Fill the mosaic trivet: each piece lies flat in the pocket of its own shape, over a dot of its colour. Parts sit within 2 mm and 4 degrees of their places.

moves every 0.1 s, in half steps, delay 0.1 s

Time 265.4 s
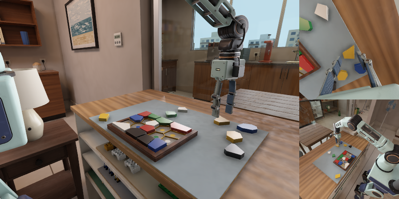C517 R569553382500600500590500544060e495441356

R500522500
R501526499
R501522501
R500516500
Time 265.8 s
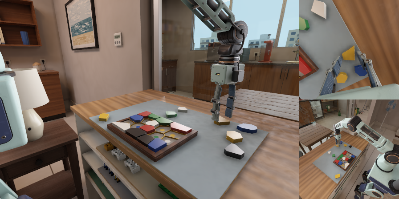C517 R569558382500600500590500544060e497444356

R500508500500500500479
R500502500
R501500501
hold
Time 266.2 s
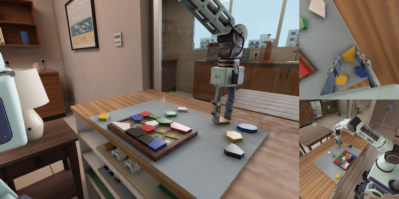C517 R569559382500600500590500544049e497445356

hold
hold
hold
hold
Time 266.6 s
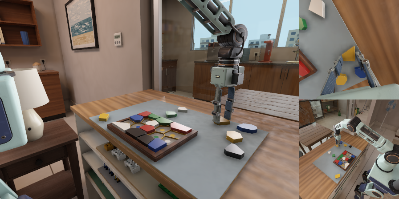C517 R569559382500600500590500544048e497445356

R500492500
R500482500
R500472500
R497468500500498500500
R480470499499486501500
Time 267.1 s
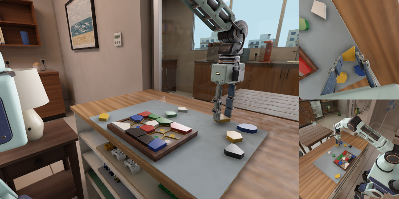C517 R569555382501600500590500544048e496443356

R458472499499472501500
R426480498500454500500
R405488496500438500500
R394494496499430501500
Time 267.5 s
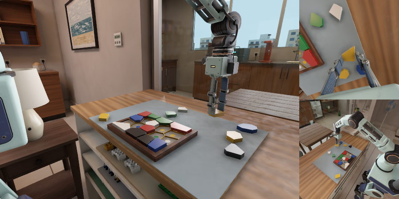C517 R558550382501600500575499567048e488427355

R393498497499430501500
R393500497499430501500
R391500496499428501500
R393500494499428501500
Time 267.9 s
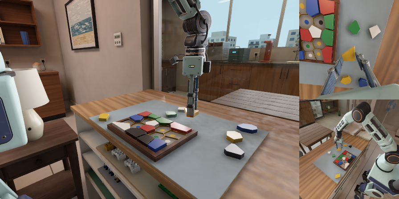C517 R537549382501600500536499593048e480417353

R391500496497428503500
R390500497499428501500
R394500496499430501500
R391500496499428501500
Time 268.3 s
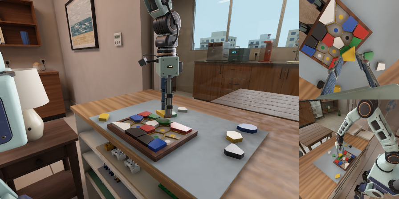C517 R513549381501600500482500598048e472408349

R394500496499430501500
R397502496500432503500
R410504497500440503500
R435508498499458501500
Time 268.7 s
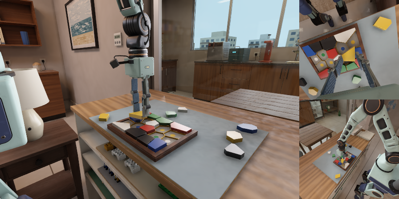C517 R490549381501600500434500575048e464402347

R460508499500476500500
R483506500501490501500
R496504498
R501502499499500501500
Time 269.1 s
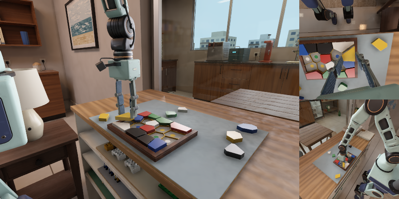C517 R480551381500600500419500559048e461401348

hold
R500500500
hold
hold
R500504500
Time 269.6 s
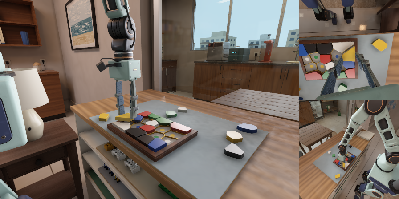C517 R480551381500600500419500558048e462401348

R500510500
R500514500
R500516500
R501516501
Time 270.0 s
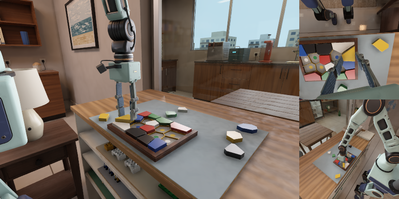C517 R480553380500600500419500559048e462403349

R501512501501500499510
R500506500500500500508
hold
hold
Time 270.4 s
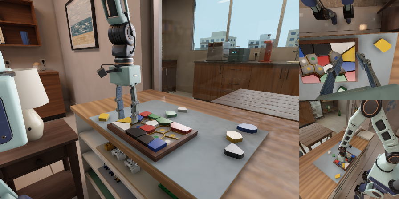C517 R480556381500600500419500559056e463404351

hold
hold
R500492500
R499484501501504499500
R489482505500514500500
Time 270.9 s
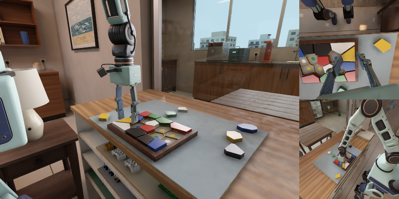C517 R480555381500600500419500559056e463404351

R477484514500526500507
R463488524500544500500
R452494531500558500500
R445498535500566500500
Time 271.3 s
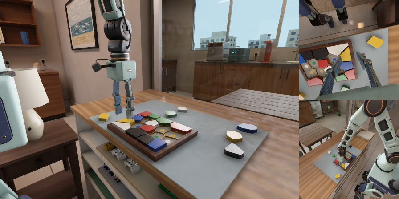C517 R475552384500600500432500574063e457402351

R444500537500568500500
R444502537500568500500
R442506535500568500500
R447506534500564500500
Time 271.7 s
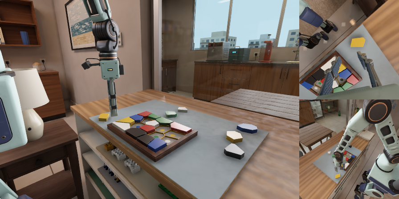C517 R463552392500600500477500597063e443403357

R452506531500558500500
R467506523501542501500
R480504514501524501500
R491502505500510500500
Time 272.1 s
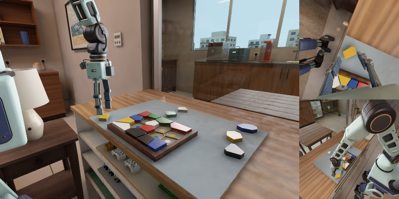C517 R453553398500600499519501598063e433406361

hold
hold
hold
hold
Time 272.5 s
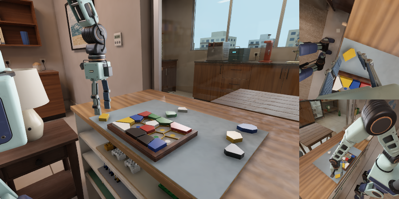C517 R452553399500600499523501597063e431406361

hold
R500510500
R503522500
R503526500500498500500
